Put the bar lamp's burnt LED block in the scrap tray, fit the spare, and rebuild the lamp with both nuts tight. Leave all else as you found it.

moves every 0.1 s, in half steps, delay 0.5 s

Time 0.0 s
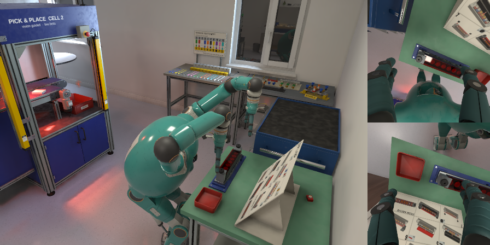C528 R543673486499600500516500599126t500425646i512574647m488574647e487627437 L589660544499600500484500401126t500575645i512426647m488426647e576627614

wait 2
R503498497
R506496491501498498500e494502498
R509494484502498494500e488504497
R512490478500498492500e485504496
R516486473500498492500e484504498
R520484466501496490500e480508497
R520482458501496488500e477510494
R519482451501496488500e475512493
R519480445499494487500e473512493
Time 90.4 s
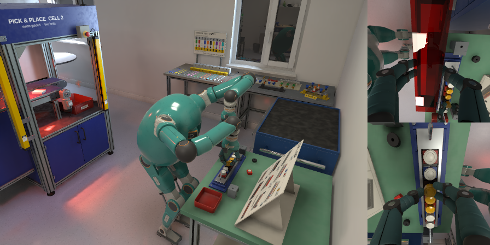C528 R563700519500600500407500538017t500483645i512516646m488517646e506653473 L568688576500600500587500450040t500529645i512471647m488471646e607626639

R541514472498406499500t500511496m500490497
R530544479498422499500
R518574488501444498500
R508578494501466498500
R501564498500482500500
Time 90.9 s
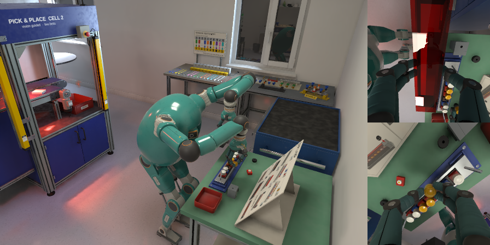C528 R573698512500600500411500454016t500484645i512516646m488518646e511655475 L568688576500600500587500450040t500529645i512471647m488471646e607626639

R499542502498492499500
R499528502
R500512500
hold
hold
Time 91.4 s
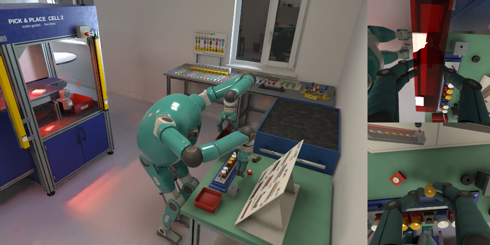C528 R579713508500600500448500415016t500484645i512516646m488517646e513664475 L568688576500600500587500450040t500529645i512471647m488471646e607626639

Rt500508497i500493498m500493498 Li500518495
R500500500t500503499i500498499m500498499
Rt500499500i500501500m500501500
R500496500t500498500i500502500m500502500
R500478500500506500500t500497500i500503500m500503500
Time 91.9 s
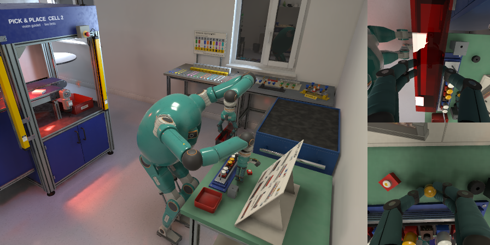C528 R579718508500600500450499414016t500484645i512516646m488517646e513666475 L568688576500600500587500450040t500529645i512471647m488471646e607626639

R498452499500514500500t500496500i500504500m500504500
R496424501502526501500t500488500i500512500m500512500
R492412506502540501500t500482500i500518500m500517500e501452504
R477434517500568500500e490458499
R462464527500592500500e483472495
R454488531502602501500e477484492
R454496533502604501500e475484491
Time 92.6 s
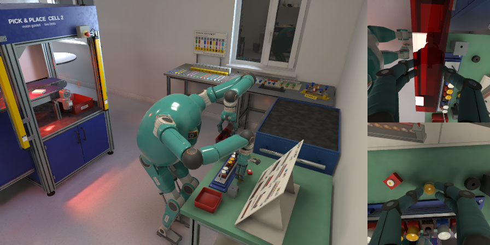C528 R579711508500600500444500417026t500479645i512520646m488522646e513661475 L568688576500600500587500450040t500529645i512471647m488471646e607626639

R454500533502604501500
R457502530501598502500
R470512521501580502500
R484518512502558501500
R495514503502532501500
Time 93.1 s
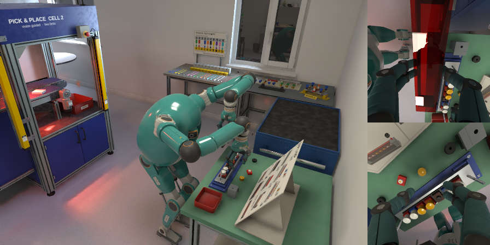C528 R570699514501600500402500478058t500462645i512537646m488537646e508654474 L568688576500600500587500450040t500529645i512471647m488471646e607626639

hold
R500500500500502500500
hold
hold
R502518501t500504500i500496500m500496500
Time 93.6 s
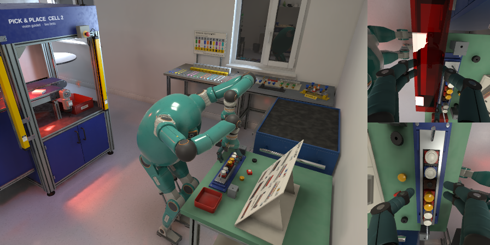C528 R562701520500600500412500548058t500462645i512537646m488537646e505653473 L568688576500600500587500450040t500529645i512471647m488471646e607626639

R502536501t500512500i500488500m500488500
R500538500i500488500
R500530500t500511500i500488500m500488500
R500518500t500501500i500499500m500499500
R500508500t500508498i500494499m500494499
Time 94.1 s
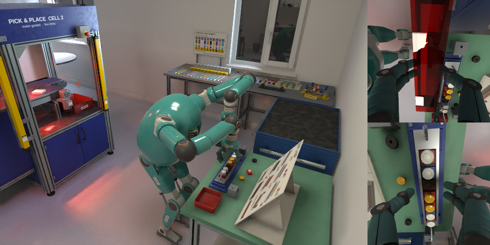C528 R562702519500600500413500550058t500462645i512537646m488537646e505654473 L568688576500600500587500450040t500529645i512471647m488471646e607626639

Rt500518494i500486496m500487496
Rt500527489i500478493m500479493
Rt500525489i500478492m500479493
Rt500526488i500477491m500478492
hold
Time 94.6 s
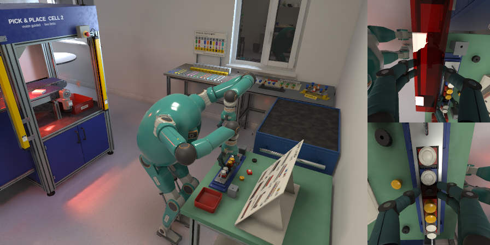C528 R563710519500600500413500550033t500475645i512525647m488525646e505657472 L568688576500600500587500450040t500529645i512471647m488471646e607626639

hold
R500488500
R500474500
R500464500500498500500
R499458498500492500500
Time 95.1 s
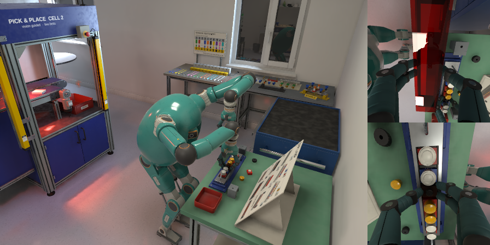C528 R563710520500600500413500550024t500481644i512522646m488522646e505657472 L568688576500600500587500450040t500529645i512471647m488471646e607626639

R492450485500480500500
R482448468500470500500
R468464444500464500500e442480486
R457488422500464500500
R451500412498464499500
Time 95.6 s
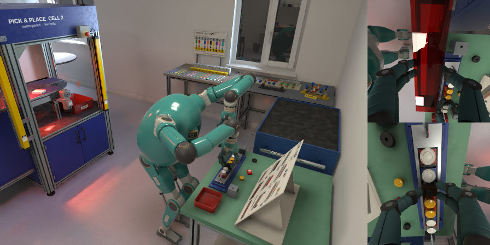C528 R563704520500600500413500549024t500481644i512522646m488521646e505654473 L568688576500600500587500450040t500529645i512471647m488471646e607626639

R451502412498464501500
R451500414498464501500
R451500412500464500500
R451500412500464500500
R451500412498464499500
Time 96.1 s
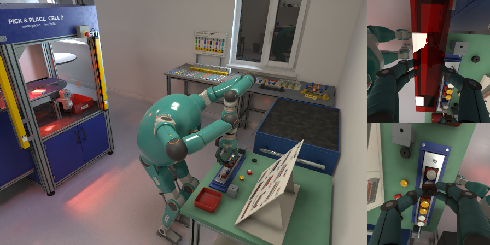C528 R555695505500600501402500521024t500481644i512522646m488521646e488650469 L568688576500600500587500450040t500529645i512471647m488471646e607626639

R455510415498464499500
R459524423498464499500
R472554449498472501500
R487580478499482502500
R498580493500488500500
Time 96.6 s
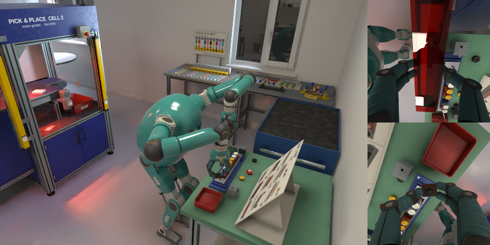C528 R541695482500600501401500488024t500481644i512522646m488521646e467649469 L568688576500600500587500450040t500529645i512471647m488471646e607626639

R501562498501492498500
R499542502
R499526502
R500512500498500499500
hold
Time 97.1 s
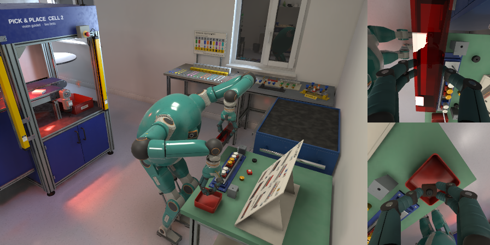C528 R533709468499600501407500464024t500481644i512522646m488521646e459650470 L568688576500600500587500450040t500529645i512471647m488471646e607626639

hold
Rt500519492i500483494m500484495
R500500500t500507498i500494499m500494499
Rt500499500i500501500m500501500
R500496500t500498500i500502500m500502500
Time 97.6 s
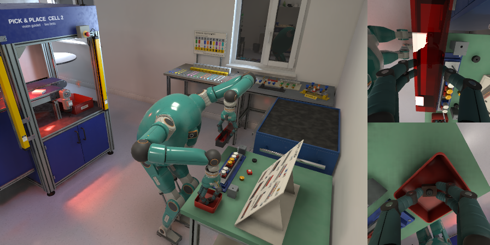C528 R534717468500600500408500461024t500481644i512522646m488521646e459651470 L568688576500600500587500450040t500529645i512471647m488471646e607626639

R500478500t500497500i500503500m500503500
R500454500t500497500i500504500m500504500
R500428500t500487500i500511500m500512500
R501412502500502500500t500486501i500512500m500512500e505482503
R518416517500516500500t500489501e525486499
R538436535502534501500
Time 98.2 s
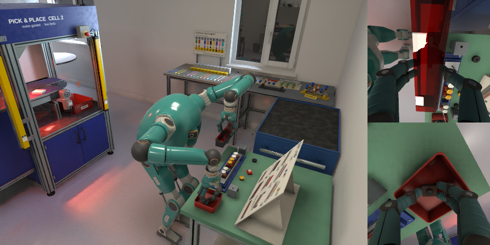C528 R533716468500600500408500461029t500478644i512524646m488524646e459651470 L568688576500600500587500450040t500529645i512471647m488471646e607626639

R558464553501552502500t500497500
R573488565501562502500
R578500571500568500500
R580500571501570498500
R578500571500570500500
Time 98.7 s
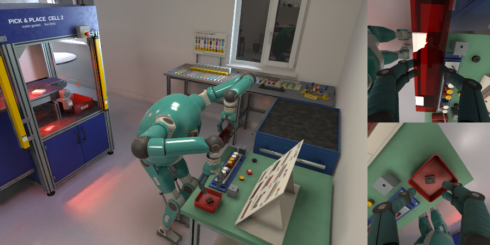C528 R536696470501600500405501469056t500463645i512536646m488536646e464648470 L567688576500600500587500450040t500529645i512471647m488471646e607626639

R578500571502570501500e595502515
R580500571502570499500e593496523
R578500571501570498500
R578500571500570500500
R578502571502570501500
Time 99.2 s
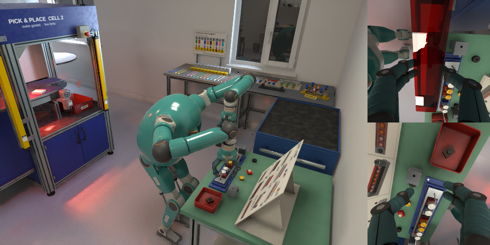C528 R556693488500600500404500528059t500461645i512537646m488537646e489651469 L568688576501600500587500450040t500529645i512471647m488471646e607626639

R579504569502570499500
R575512568501568498500
R558540553500562500500
R538568535500554500500
R517570515501538498500
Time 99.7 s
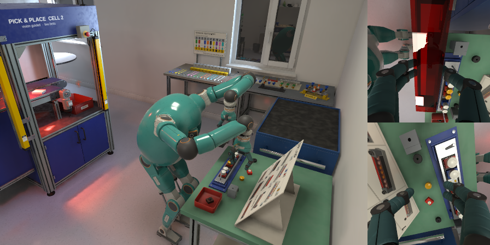C528 R578693507499600500441500580059t500461645i512537646m488537646e515651478 L568688576500600500587500450040t500529645i512471647m488471646e607626639

R503554503501522498500
R500528500
R500510500
hold
hold
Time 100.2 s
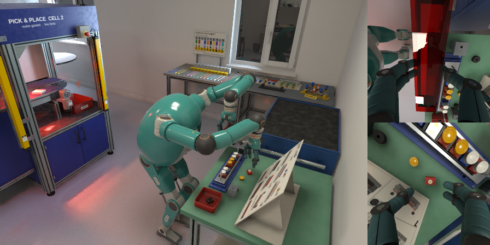C528 R593704521499600500493500600059t500461645i512537646m488537646e529656486 L568688576500600500587500450040t500529645i512471647m488471646e607626639

R498518499t500504500i500496500m500496500
R496536499t500512500i500488500m500488500
R498540499t500512500i500488500
R500532500t500512500i500488500m500489500
R499520502t500501500i500499500m500499500
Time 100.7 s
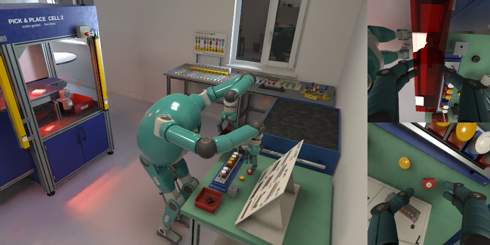C528 R593709521500600500499500600059t500461645i512537646m488537646e528657486 L568688576500600500587500450040t500529645i512471647m488471646e607626639

Rt500505499i500496499m500496500
R500500500t500505500i500495500m500496500
Rt500505500i500495500
Rt500499500i500500501m500496500
Rt500504499i500498499m500498500
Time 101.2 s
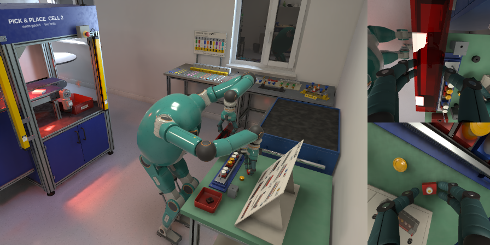C528 R593717521500600500499500600032t500475645i512524647m488525646e528662485 L568688576500600500587500450040t500529645i512471647m488471646e607626639

Rt500509497i500494498m500495498 Lt500480494i500518494m500517495
Rt500514495i500490496m500492497
Ri500491497
Ri500490497m500491497
R500496500t500512496
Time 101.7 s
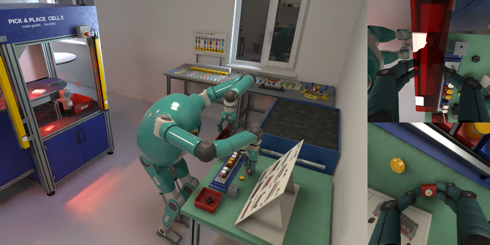C528 R593718521500600500499500600028t500477646i512522647m488522647e528662485 L568688576500600500587500450040t500529645i512471647m488471646e607626639

R500480500
R500456500500498500500
R498430499500494500500
R492414500500490500500e495452503
R469418498500468500500
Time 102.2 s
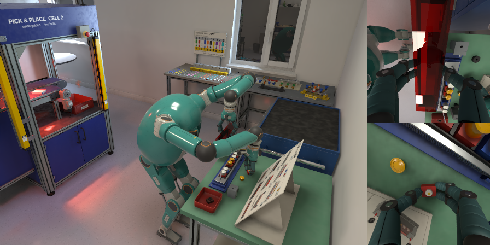C528 R593718521500600500499500600025t500479645i512521646m488521646e528662485 L568688576500600500587500450040t500529645i512472646m488472646e607626639

R441438496500444500500
R416466496500424500500
R402490494498414499500
R400506494498410501500
R408514496499416502500
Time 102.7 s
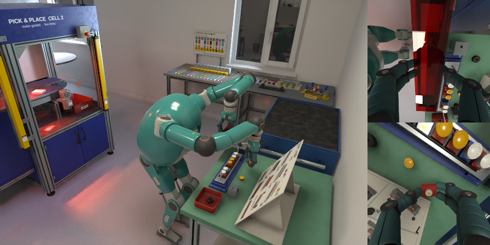C528 R590700521500600500487500599025t500479645i512521646m488521646e526652485 L568688576500600500587500450040t500529645i512472646m488472646e607625639

R440528498499440502500
R473538499499466502500
R494526500
R498510499
R500500500500500500500
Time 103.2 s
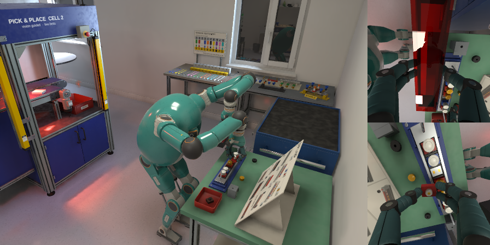C528 R566696520501600500422501562025t500479645i512521646m488521646e508652474 L568688576500600500587500450040t500529645i512472646m488472646e607626639

hold
R500502500
R500512500502500499500
R500522500504500499500
R498528499504502499500
R498528499
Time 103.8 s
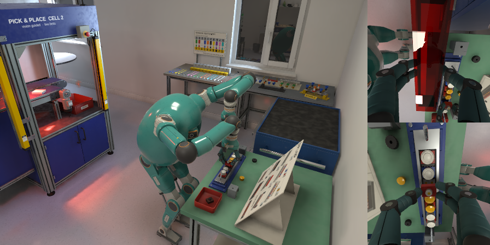C528 R562702519500600500413500550025t500479645i512521646m488521646e506655473 L568688576500600500587500450040t500529645i512472646m488472646e607625639

R500520500e498502499
R500514500
R500510500
R500508500
R500504500
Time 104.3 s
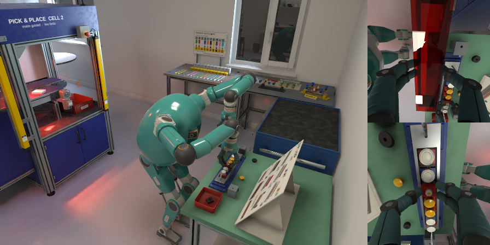C528 R562707519501600502414499550025t500479645i512521646m488521646e504658472 L568688576500600500587500450040t500529645i512472646m488472646e607625639

R500504500
hold
hold
Rt500506498i500495499m500495499
R500502500t500501500i500499500m500499500
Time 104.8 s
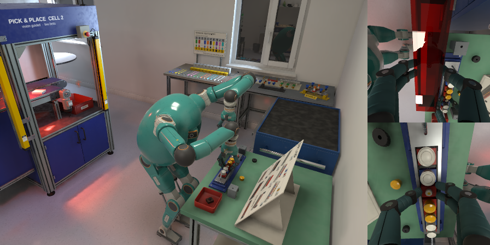C528 R562709520501600502414500550025t500479645i512521646m488521646e504658472 L568688576500600500587500450040t500529645i512472646m488472646e607626639

Rt500498500i500502500m500501500
R500498500500502500500t500497500i500503500m500503500
R500482500500512500500t500497500i500504500m500504500
R503462497500528500500t500492500i500508500m500508500
R513454489499554502500t500491500i500509500m500509500
R526458482499578502500
R536476474501592502500t500496500
R541492470501594502500
R542500468499594502500
R542504468499594502500e518492509
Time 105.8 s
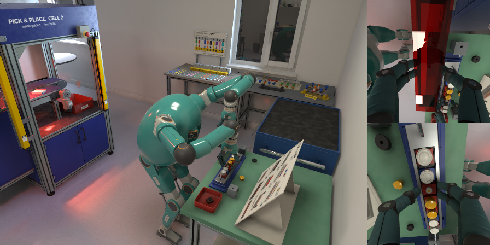C528 R563704519501600502422500563039t500472645i512528646m488528646e505655472 L568688576500600500587500450040t500529645i512472646m488472646e607626639

R538518473500590500500
R531532477498582499500
R518544486498560499500
R508542494500532500500
R500526500500514500500
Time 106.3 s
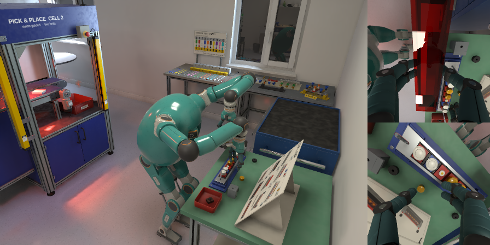C528 R573700511500600501496499600050t500466645i512533646m488533646e509653475 L568688576500600500587500450040t500529645i512472646m488472646e607626639

R500508500
hold
hold
R503518503t500504500i500496500m500496500
R505536505t500511500i500489500m500489500
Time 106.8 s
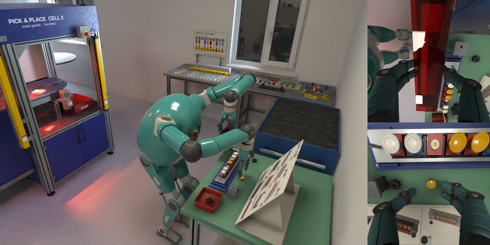C528 R579709507499600500549500587050t500466645i512533646m488533646e512656475 L568688576500600500587500450040t500529645i512472646m488472646e607626639

R503540505t500511500i500488500m500489500
R501532502t500511500i500489500m500489500
R502520501t500508500i500493500m500492500
R500508500t500503499i500498499m500498499
Rt500502500i500498500m500498500
